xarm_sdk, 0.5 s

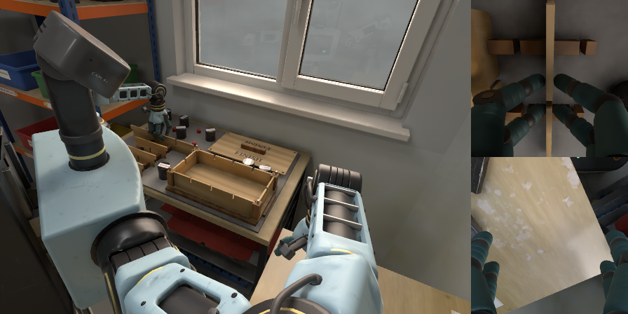R 364 -303 207, 0 0 -100, 0 100 0, 112, tips 19 -66 131, 19 66 131, -19 66 131, -19 -66 131. L 381 597 64, 0 0 -100, 86 50 0, 8, tips 19 12 131, 19 -12 131, -19 -11 131, -19 12 131. Base. Camera 35 -483 700, 49 67 -56, 83 -55 6
right.set_servo_cartesian([363.5, -303.2, 206.6, 180.0, -0.1, -180.0])
right.set_gripper_position(850)
right.move_thumb(18.6, -65.8, 131.2)
right.move_index(18.6, 65.7, 131.2)
right.move_middle(-18.6, 65.7, 131.2)
right.move_ring(-18.6, -65.7, 131.2)
left.set_servo_cartesian([380.8, 597.4, 64.0, -179.9, 0.1, 120.3])
left.set_gripper_position(58)
left.move_thumb(18.8, 11.6, 130.9)
left.move_index(18.6, -12.1, 130.7)
left.move_middle(-18.6, -11.5, 131.0)
left.move_ring(-18.6, 12.3, 130.7)
base.move(0.0, 0.0, 0.0)

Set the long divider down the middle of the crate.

right.set_servo_cartesian([363.5, -303.2, 206.6, 179.9, -0.1, -179.9])
left.set_servo_cartesian([380.9, 597.7, 79.7, -180.0, 0.1, 120.3])
left.set_gripper_position(0)
left.move_thumb(18.8, 2.8, 128.0)
left.move_index(18.6, -1.4, 126.7)
left.move_middle(-18.6, 0.6, 126.1)
left.move_ring(-18.6, 1.6, 127.0)
base.move(-0.1, 0.1, 0.0)
